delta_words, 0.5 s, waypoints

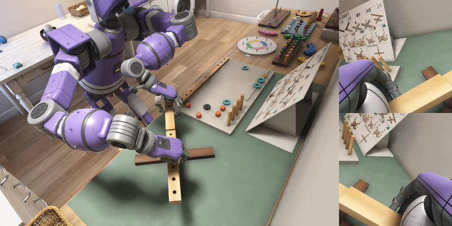R -51 578 382, 0 99 11, 100 -1 5, 28, tips 16 26 124, 24 69 125, 7 69 125, -10 43 55. L -61 578 597, 1 99 -11, -100 0 -6, 28, tips 15 -27 123, 23 -69 125, 6 -69 124, -10 -42 56. Base. Camera 736, -7 70 71, 99 10 0

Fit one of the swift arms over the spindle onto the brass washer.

R down 27 near 1 tipnear 1 ccw 1 tipleft 1 close 15t503532488i498482495m499484494r500499501 L left 1 down 28 near 1 tipleft 1 close 15t505465485i498518494m499518493r500500501 B500500500
